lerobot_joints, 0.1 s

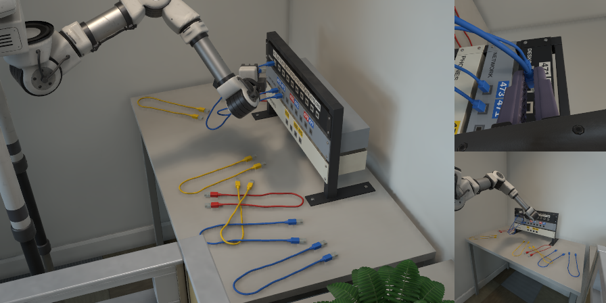R joints -16 113 135 97 127 106 126, 845 43 257, 49 86 -12, -1 14 99, 10. Torso joints 679. Base. Camera 298 -1448 1111, 23 78 -58, 95 -31 -4
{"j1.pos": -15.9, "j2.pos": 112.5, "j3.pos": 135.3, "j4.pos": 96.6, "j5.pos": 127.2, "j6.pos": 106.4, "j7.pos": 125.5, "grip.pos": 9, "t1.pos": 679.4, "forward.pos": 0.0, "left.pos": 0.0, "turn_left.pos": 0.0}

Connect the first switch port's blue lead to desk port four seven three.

{"j1.pos": -13.9, "j2.pos": 109.5, "j3.pos": 138.9, "j4.pos": 92.9, "j5.pos": 134.9, "j6.pos": 104.4, "j7.pos": 129.0, "grip.pos": 0, "t1.pos": 680.2, "forward.pos": 0.0, "left.pos": 0.0, "turn_left.pos": 0.0}
